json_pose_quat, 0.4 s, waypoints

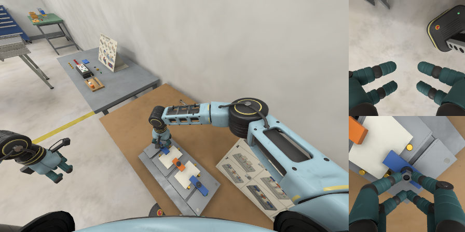R 434 66 84, 0 0 -100, 11 99 0, 11, tips 18 -14 130, 19 13 130, -19 5 128, -19 -6 128. L 273 450 161, 0 1 -100, -58 -82 -1, 29, tips 19 23 109, 19 -23 109, -19 -23 109, -19 23 109. Base. Head 0 50. Camera 130 3 669, 64 0 -76, 0 -100 0
{"right": {"position": [0.434, 0.066, 0.084], "rotation": [0.000, -0.053, -0.999, -0.001], "gripper": 0.011, "thumb": [0.018, -0.014, 0.130], "index": [0.019, 0.013, 0.130], "middle": [-0.019, 0.005, 0.128], "ring": [-0.019, -0.006, 0.128]}, "left": {"position": [0.273, 0.450, 0.161], "rotation": [0.003, -0.953, 0.302, -0.001], "gripper": 0.029, "thumb": [0.019, 0.023, 0.109], "index": [0.019, -0.023, 0.109], "middle": [-0.019, -0.023, 0.109], "ring": [-0.019, 0.023, 0.109]}, "base": [0.000, 0.000, 0.000], "head": [-0.001, 0.868]}

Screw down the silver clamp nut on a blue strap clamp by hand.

{"right": {"position": [0.423, 0.051, 0.084], "rotation": [0.004, -0.554, -0.832, 0.001], "gripper": 0.000, "thumb": [0.018, 0.001, 0.124], "index": [0.019, -0.010, 0.118], "middle": [-0.019, -0.011, 0.119], "ring": [-0.019, 0.009, 0.120]}, "left": {"gripper": 0.030, "ring": [-0.019, 0.024, 0.108]}}
